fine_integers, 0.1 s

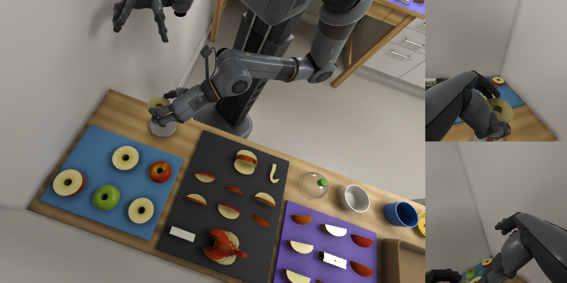R 399 -64 250, 56 74 -37, 81 -40 44, 96, tips 17 -13 122, 29 106 123, 6 107 125, -18 107 121. L 463 97 149, 39 -66 -64, -90 -43 -9, 56, tips 17 -9 124, 26 -78 125, 6 -85 125, -14 -43 57. Base. Camera 606 386 660, -34 -21 -92, -77 63 15
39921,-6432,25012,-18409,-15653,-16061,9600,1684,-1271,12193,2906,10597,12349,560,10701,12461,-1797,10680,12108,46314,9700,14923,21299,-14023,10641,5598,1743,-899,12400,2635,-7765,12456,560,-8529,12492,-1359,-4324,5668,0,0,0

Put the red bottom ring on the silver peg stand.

39876,-6425,25033,-18406,-15657,-16065,9600,1682,-1267,12195,2905,10593,12350,560,10697,12462,-1797,10676,12109,46035,9686,14915,21289,-14030,10638,4130,1787,-1994,12368,2651,-7742,12455,560,-7493,12362,-1351,-4333,5670,-5,0,1
